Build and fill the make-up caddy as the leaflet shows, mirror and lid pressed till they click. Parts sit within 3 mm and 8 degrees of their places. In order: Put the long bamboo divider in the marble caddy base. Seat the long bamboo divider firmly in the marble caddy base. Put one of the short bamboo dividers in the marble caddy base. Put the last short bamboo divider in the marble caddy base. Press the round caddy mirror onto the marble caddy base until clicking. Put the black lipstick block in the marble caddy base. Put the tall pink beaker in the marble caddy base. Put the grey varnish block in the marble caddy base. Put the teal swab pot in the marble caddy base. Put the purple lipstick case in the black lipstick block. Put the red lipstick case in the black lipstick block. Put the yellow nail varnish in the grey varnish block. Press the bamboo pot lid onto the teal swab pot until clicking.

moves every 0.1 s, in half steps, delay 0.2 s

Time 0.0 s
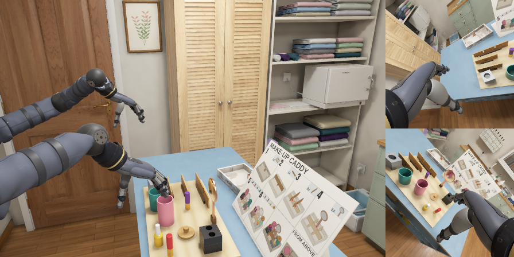C519 R458603405500600500585500553096t515488623i521606624m504606625r487607622l472604602e393561325 L427584516500600500415500447096t515512623i521394624m504394625r487393622l472396602e345568547

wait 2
Ri501500500r500489501l500498501
Ri502500500m501500500r500458494l502476507
Rm502500500r502436467l506446496
Rm502500500r503447447l507438468
Ri501500500r502475452l504460454
hold
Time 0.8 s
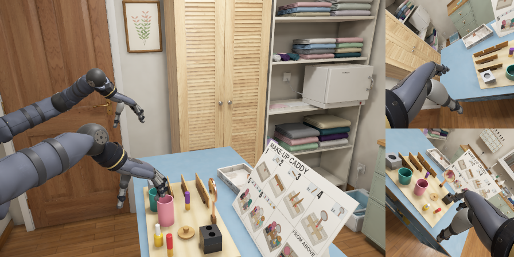C519 R458603405500600500585500553096t515488623i523605624m505606625r488565615l474579609e393561325 L427584516500600500415500447096t515512623i521394624m504394625r487393622l472396602e345568547

Rl501500485
Rr500500498l501500497
R500498500l501500498 L500498500
R500490500e500492500 L500490500e500492500
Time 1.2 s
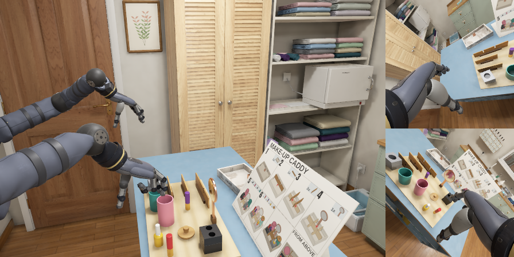C519 R458603405500600500585500553096t515488623i524605624m506606625r490540567l478539563e393561325 L427584516500600500415500447096t515512623i521394624m504394625r487393622l472396602e345568547

R500482500l500500498e500480500 L500480500e500480500
R500472500l500500498e500472500 L498472501e498472501
R498466501e500466500 L498466501e500466500
R498458501e500460500 L500458500e500460500
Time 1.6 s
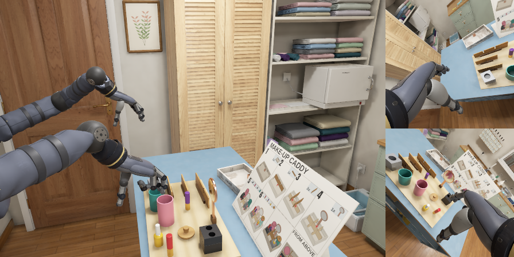C519 R458601405500600500585500553096t515488623i524605624m506606625r490540567l479539562e393559325 L427582516500600500415500447096t515512623i521394624m504394625r487393622l472396602e345565547

R500450500e498454501 L500450500e501454497
R499452498e498456501 L499452498e501458497
R499458498e500460500 L499458498e500460500
R500458500e500458500 L500458500e500458500
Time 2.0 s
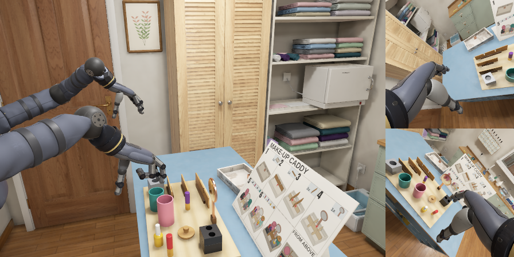C519 R458591405500600500585500553096t515488623i524605624m506606625r490540567l478539560e393548325 L427572516500600500415500447096t515512623i521394624m504394625r487393622l472396602e345555546

R501460502e500460500 L499462503e498460501
R500464500e500464500 L498464501e498464501
R500464500e500464500 L500464500e500464500
R500464500e500464500 L500464500e500464500
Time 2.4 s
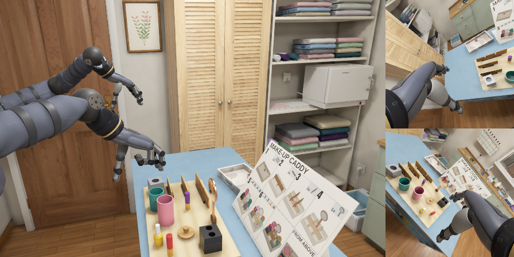C519 R458583405500600500585500553096t515488623i524605624m506606625r490540567l478539560e393541325 L427564516500600500415500447096t515512623i521394624m504394625r487393622l472396602e345548546

R500464500e500464500 L500464500e500464500
R498462501e500464500 L500462500e500464500
R498460501e500462500 L500462500e500462500
R500462500e500462500 L498462501e500462500
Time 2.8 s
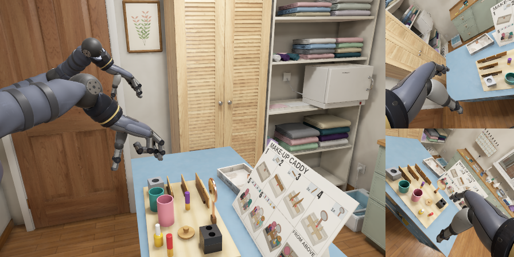C519 R458575405500600500585500553096t515488623i524605624m506606625r490540567l478539560e393533325 L427556516500600500415500447096t515512623i521394624m504394625r487393622l472396602e345540546

R500462500e500462500 L498462501e500462500
R500462500e500462500 L500462500e500462500
R500462500e500462500 L500462500e500462500
R500464500e500464500 L500464500e500464500
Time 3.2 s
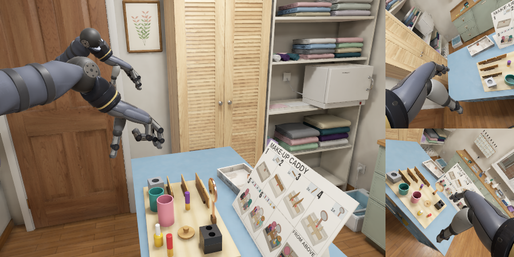C519 R458567405500600500585500553096t515488623i524605624m506606625r490540567l478539560e393525325 L427548516500600500415500447096t515512623i521394624m504394625r487393622l472396602e345532546

R500464500e500464500 L500464500e500464500
R498464501e500464500 L500464500e500464500
R498464501e500464500 L500464500e500464500
R500464500e500464500 L498464501e500464500
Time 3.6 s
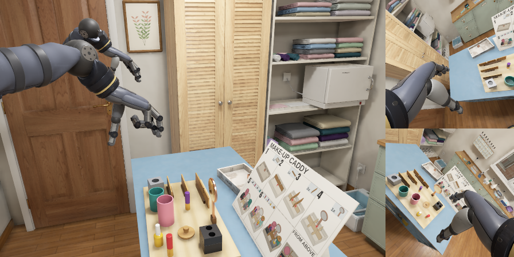C519 R458558405500600500585500553096t515488623i524605624m506606625r490540567l478539560e393515325 L427538516500600500415500447096t515512623i521394624m504394625r487393622l472396602e345522546

R500464500e500466500 L498464501e500466500
R500468500e502468499 L499466498e500468500
R500466500e502464499 L500466500e500464500
R500460500e500460500 L500462500e500460500
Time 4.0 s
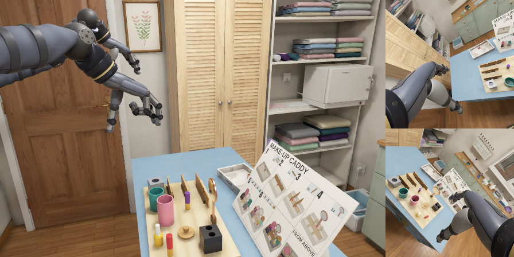C519 R458550405500600500585500553096t515488623i524605624m506606625r490540567l478539560e393508325 L427531516500600500415500447096t515512623i521394624m504394625r487393622l472396602e345514546

R497460499e500460500 L500460500e500462500
R497460499e500460500 L498460501e500460500
R500464500e502462499 L498464501e499462503
R500472500e502466499 L500472500e499466503
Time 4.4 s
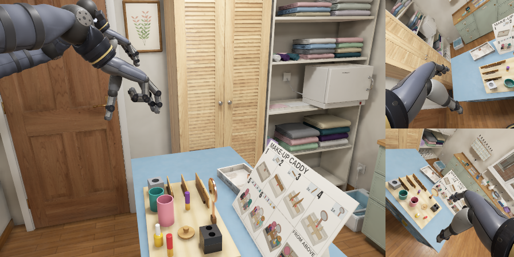C519 R458543405500600500585500553096t515488623i524605624m506606625r490540567l478539560e393501325 L427523516500600500415500447096t515512623i521394624m504394625r487393622l472396602e345508546

R500482500e502476499 L500480500e499476503
R500490500 L500490500e500488500
hold
hold
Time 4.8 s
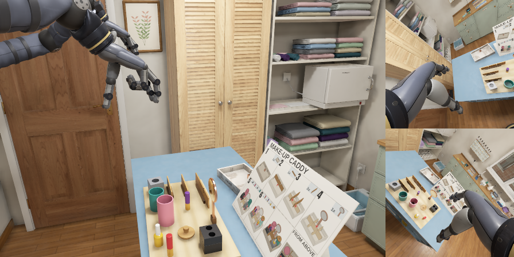C519 R458536405500600500585500553096t515488623i524605624m506606625r490540567l478539560e393494325 L427517516500600500415500447096t515512623i521394624m504394625r487393622l472396602e345501547

hold
hold
B500500501
B500500508
B500500521
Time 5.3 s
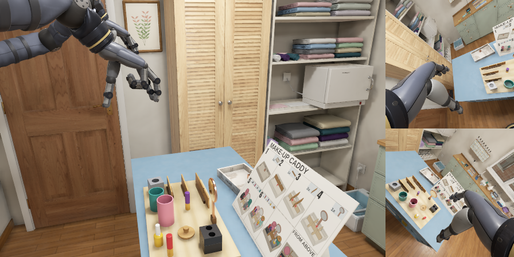C519 R458536405500600500585500553096t515488623i524605624m506606625r490540567l478539560e393494325 L427517516500600500415500447096t515512623i521394624m504394625r487393622l472396602e345500547

R500498504 L498500504 B500500537
R498498508 B500500551
B500500561
L495500508 B500500568
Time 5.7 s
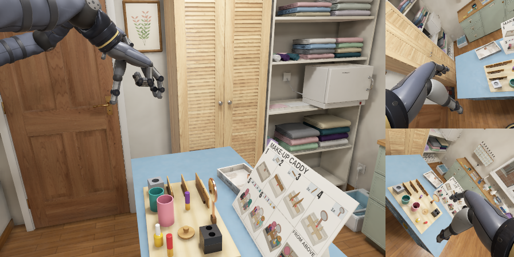C519 R460536417500600500581500559096t515488623i524605624m506606625r490540567l478539560e399494330 L420517525500600500420500441096t515512623i521394624m504394625r487393622l472396602e338500549

B500500572
B500500572
R499500498 B500500568
B500500560
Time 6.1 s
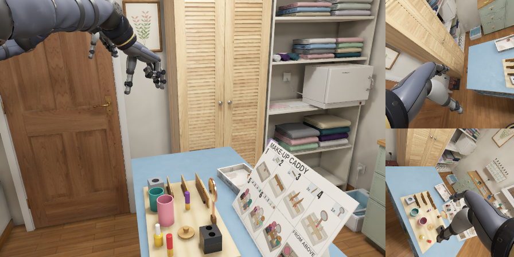C519 R458536450500600500567500575096t515488623i524605624m506606625r490540567l478539560e417493351 L397517547500600500434500425096t515512623i521394624m504394625r487393622l472396602e313500553

B500500551
B500500538
R502498496 L502500496 B500500524
L504498495
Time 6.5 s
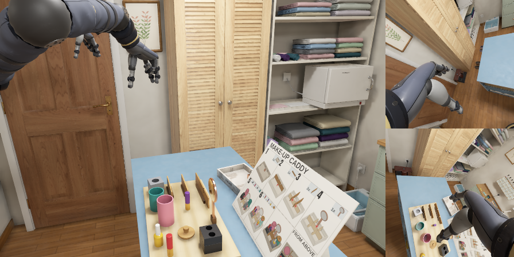C519 R452536476500600500553500585096t515488623i524605624m506606625r490540567l478539560e430493373 L375517561500600500448500415096t515512623i521394624m504394625r487393622l472396602e290500552

R503500493 L506498494 B506500501
B516500499
B526500500
B535500500
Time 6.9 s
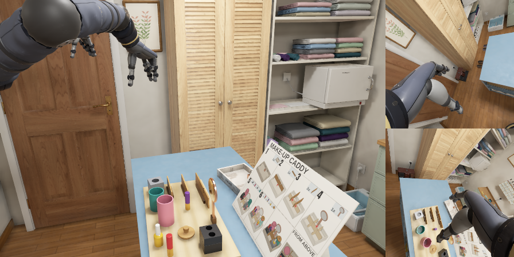C519 R452535479500600500550500586096t515488623i524605624m506606625r490540567l478539560e433493379 L372516563500600500450500413096t515512623i521394624m504394625r487393622l472396602e286500552

B543500500
B551500501
B557500501
B561500501
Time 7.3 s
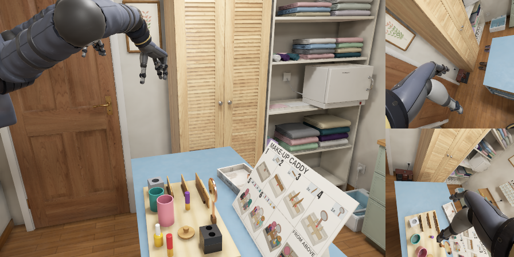C519 R462536498500600500550500587096t515488623i524605624m506606625r490540567l478539560e443494396 L382517581500600500450500413096t515512623i521394624m504394625r487393622l472396602e296500569

B563500501
B565500501
B564500501
B561500501
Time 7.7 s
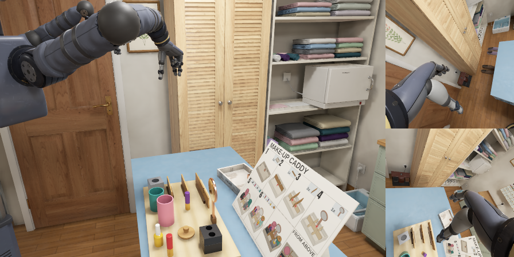C519 R476536521500600500550500587096t515488623i524605624m506606625r490540567l478539560e457494420 L396517604500600500450500413096t515512623i521394624m504394625r487393622l472396602e309500593

B557500501
B552500501
B544500500
B536500500
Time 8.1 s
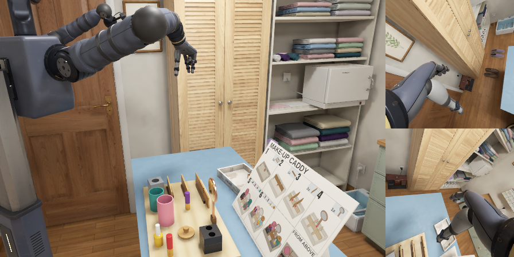C519 R487536542500600500550500587096t515488623i524605624m506606625r490540567l478539560e467494437 L407517625500600500450500413096t515512623i521394624m504394625r487393622l472396602e319500610

B527500500
B517500501
hold
hold
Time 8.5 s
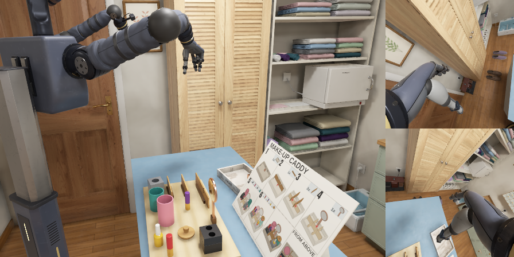C519 R494536555500600500550500587096t515488623i524605624m506606625r490540567l478539560e475493452 L414517638500600500451500413096t515512623i521394624m504394625r487393622l472396602e327500624

hold
hold
hold
hold
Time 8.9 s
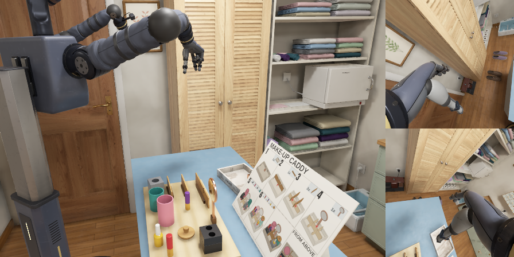C519 R494536554500600500549500587096t515488623i524605624m506606625r490540567l478539560e476493453 L413516637500600500451500413096t515512623i521394624m504394625r487393622l472396602e327500626

hold
hold
hold
R499516487500508500500t500504501i500493501m500496500
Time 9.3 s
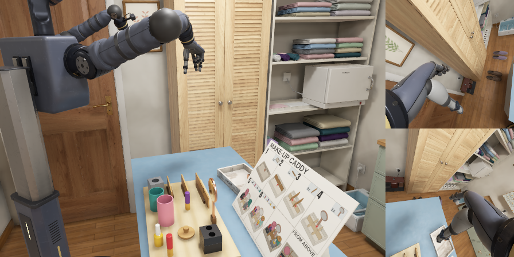C519 R494536555500600500549500587096t515488623i524605624m506606625r490540567l478539560e476494453 L414517638500600500451500413096t515512623i521394624m504394625r487393622l472396602e327500626

R502538477500516500500t500512501i500485501m500488500
R505564464500522500500t500511501i500486501m500488500e487518468
R507586451500528500500t500513500i500489500m500488500e473488465
R507602439500534500500t500512500i500489500m500488500
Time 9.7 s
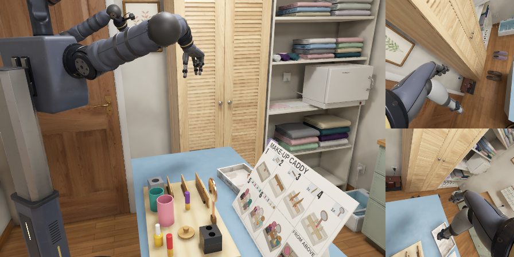C519 R494541551500600500556500583086t515495624i524594626m506599625r490540567l478539560e476496451 L414517638500600500451500413096t515512623i521394624m504394625r487393622l472396602e327500625

R507610432500534500500t500513500i500489500m500488500
R506612430500530500500t500514500i500489500m500488500
R506614430500528500500t500512500i500488500m500488500
R509616431497526499500t500510500i500488500m500488500
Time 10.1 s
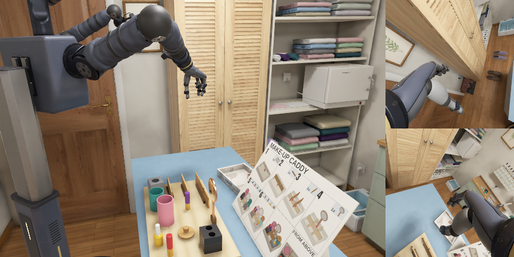C519 R496564538500600501574500567058t515510624i524581626m506584625r490540567l478539560e470492445 L414517637500600500451500413096t515512623i521394624m504394625r487393622l472396602e327500626

R510616433497524499500t500509500i500489500m500488500
R509614431500524500500t500509500i500494500m500495500
R508612429500524500500t500503500i500497500m500495500
R506612430499522498500t500503500m500497500
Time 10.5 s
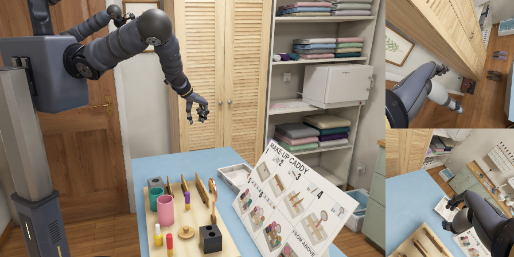C519 R498589523500600500586500552031t515523624i524567626m506570625r490540567l478539560e470495443 L414517638500600500451500413096t515512623i521394624m504394625r487393622l472396602e327500626

R507612432499522498500t500503499i500497499m500497499r500500499
R509612431499522498500t501514497i499493498m500494498r500501498l501500498
R510612433500522500500t500503499i500498499m500498499r500500499l501500499
R507602439500520500500t501509498i499496499m500495499r500501498l501500498
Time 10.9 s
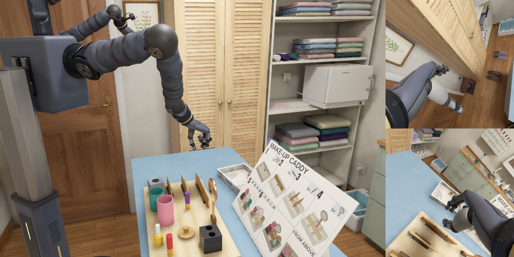C519 R500617506500600500594500535020t515529624i523563625m506565625r490540566l478539560e475507445 L414517638500600500451500413096t515512623i521394624m504394625r487393622l472396602e327500626

R504586450500516500500t499494502i501504501m500502501r500500501l500500501
R501564468499510498500
R500546486l500500501
R500524496
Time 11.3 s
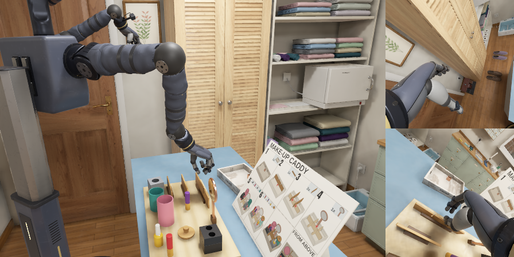C519 R502635496499600501597500524015t515533623i523562625m506563624r490540565l479539559e478516449 L414517637500600500451500413096t515512623i521394624m504394625r487393622l472396602e327500626

R500506500
hold
hold
hold
hold
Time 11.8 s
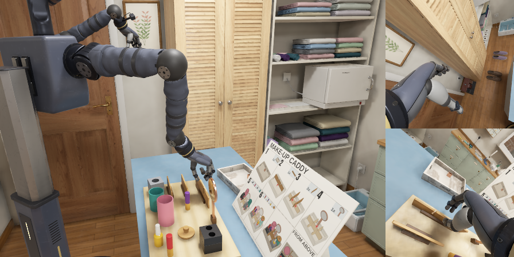C519 R502639495500600500597500523022t515528625i524565625m506565625r490540566l479539560e479521451 L414517638500600500451500413096t515512623i521394624m504394625r487393622l472396602e327500626

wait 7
R503512498
R506526499
R504536500
R502536499t500506500i500496500m500497500
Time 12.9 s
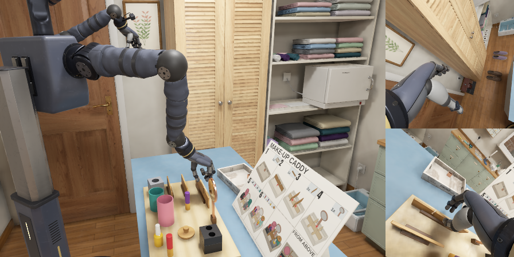C519 R502642495500600500597500523022t515528625i524565625m506565625r490540566l479539560e480523452 L414517638500600500451500413096t515512623i521394624m504394625r487393622l472396602e327500626

R500532500m500496500
R500524500t500506500i500495500m500496500
R498514501t500506500i500495500m500496500
Rt500506499i500495500m500496500
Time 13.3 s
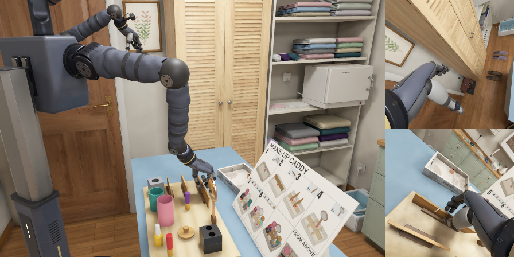C519 R503649495500600500597500523013t515533625i524561625m506562625r490540566l479539560e481529454 L414517638500600500451500413096t515512623i521394624m504394625r487393622l472396602e327500626

Rt500500499i500495500m500496500
Ri500495500m500496500
Ri500495500m500496500
Ri500495500m500495500
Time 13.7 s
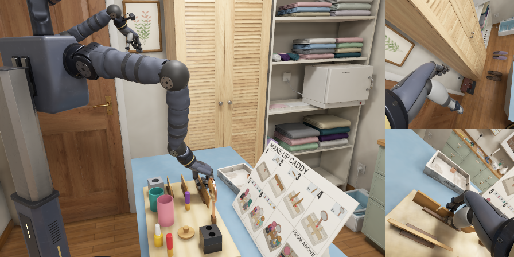C519 R502649495500600500597500523007t515535624i524556625m506558625r490540566l479539560e481529455 L414517638500600500451500413096t515512623i521394624m504394625r487393622l472396602e327500626

Rt500499500m500495500
Rt501508498i498495498m500497498
R499496498t503527489i496487494m499490493r500500498l500500498
R499484498t506543476i494480489m499483488r500500497l501500497
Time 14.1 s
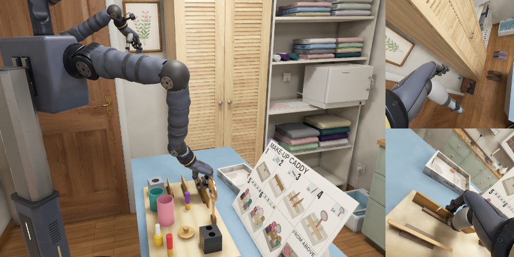C519 R503649495500600500597500523003t515533624i524551626m506552625r490540566l479539560e481529455 L414517638500600500451500413096t515512623i521394624m504394625r487393622l472396602e327500626

R500470500t508545471i493477487m499480487
R500464500t508544472i493476486m499480487r500500497l501501497
R500468500i493475486r500500497
R500482500t507543472l500500498
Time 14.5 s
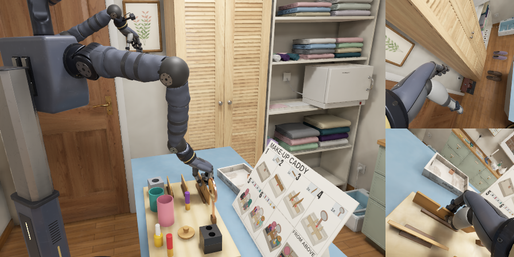C519 R503645495500600500597500523000t515538623i524551625m505551624r490540563l479539557e480527453 L414517638500600500451500413096t515512623i521394624m504394625r487393622l472396602e327500626

R498494501r500500497l500500498
hold
Rm498479486r500501497l500501498
hold
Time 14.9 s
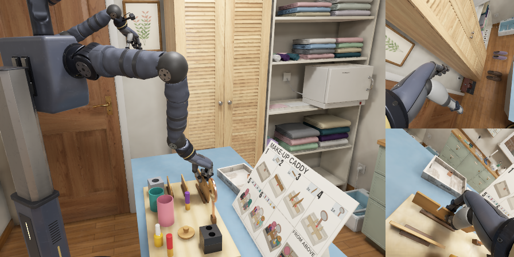C519 R502642495500600500597500523000t515538623i524551625m506552624r490540560l479540554e480523452 L414517638500600500451500413096t515512623i521394624m504394625r487393622l472396602e327500626

hold
R506484506r500501498l500501498
R517470513501498497500
R539470528500494493500
R561478544501490490500t507543473r499502499
